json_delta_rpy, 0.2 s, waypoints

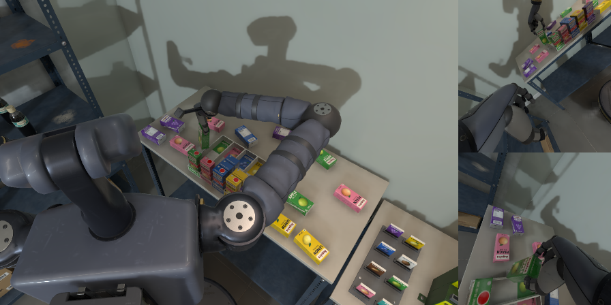R 550 -146 150, 1 0 -100, 96 28 1, 27, tips 15 17 124, 15 75 125, 6 44 64, -10 42 57, -22 41 52. L 380 337 180, 0 0 -100, -67 74 0, 37, tips 15 -11 124, 15 -83 125, 6 -43 74, -10 -40 66, -22 -39 59. Camera -191 -190 877, 64 -4 -77, -8 -100 -1

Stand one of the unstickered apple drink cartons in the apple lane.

{"right": {"position": {"x": -11.7, "y": -2.7, "z": -0.5}, "rotation": {"roll": 0.4, "pitch": 0.3, "yaw": 11.0}, "grip": 0.13, "thumb": {"thumb_x": 0.4, "thumb_y": 6.9, "thumb_z": -0.8}, "index": {"index_x": 0.6, "index_y": -6.8, "index_z": -0.9}, "middle": {"middle_x": 0.0, "middle_y": -0.4, "middle_z": 0.2}, "ring": {"ring_x": -0.2, "ring_y": 0.2, "ring_z": -0.1}, "little": {"little_x": 0.6, "little_y": -0.5, "little_z": 0.2}}, "left": {"position": {"x": 0.0, "y": 0.2, "z": -0.1}, "rotation": {"roll": 0.0, "pitch": 0.0, "yaw": 0.1}, "thumb": {"thumb_x": 0.1, "thumb_y": 0.2, "thumb_z": 0.0}, "index": {"index_x": 0.0, "index_y": -0.2, "index_z": 0.0}, "middle": {"middle_x": 0.0, "middle_y": -0.6, "middle_z": -0.5}, "ring": {"ring_x": -0.1, "ring_y": -0.6, "ring_z": -0.5}, "little": {"little_x": 0.3, "little_y": -0.1, "little_z": -0.6}}}
